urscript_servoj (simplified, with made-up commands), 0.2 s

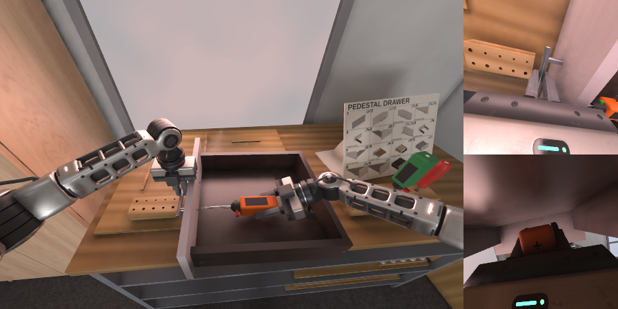R joints 38 54 -67 92 -45 47 -95, 405 -112 77, 4 91 -40, -100 4 0, 42. L joints 60 26 -68 88 63 -96 53, 472 110 97, -1 -1 -100, -4 -100 1, 11. Torso joints 479. Base. Camera 124 -8 539, 75 -8 -66, -10 -99 0
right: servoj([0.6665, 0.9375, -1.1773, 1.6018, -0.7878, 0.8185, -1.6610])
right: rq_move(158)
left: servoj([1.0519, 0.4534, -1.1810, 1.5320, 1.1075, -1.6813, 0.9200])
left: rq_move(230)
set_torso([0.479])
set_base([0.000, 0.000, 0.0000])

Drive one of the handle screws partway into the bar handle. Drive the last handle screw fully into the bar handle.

right: servoj([0.7157, 0.9065, -1.1784, 1.5133, -0.7650, 0.8807, -1.6711])
right: rq_move(181)
left: servoj([1.0530, 0.4516, -1.1804, 1.5291, 1.1086, -1.6793, 0.9161])
left: rq_move(254)
set_base([0.000, 0.000, -0.0001])
